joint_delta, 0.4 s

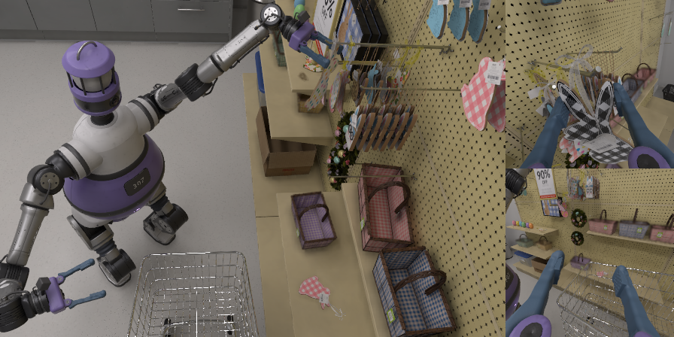R joints 40 54 9 92 -54 85 -26, 477 -370 1174, 34 94 -9, 91 -35 -23, 76. L joints 140 -9 82 57 114 71 -47, 590 465 1518, 99 9 -14, 9 -100 0, 65. Torso joints 158. Camera 1007 -469 2306, -33 48 -81, 76 65 8

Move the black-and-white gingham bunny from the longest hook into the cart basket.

R634478354558439433620470 L525424482583476546509491
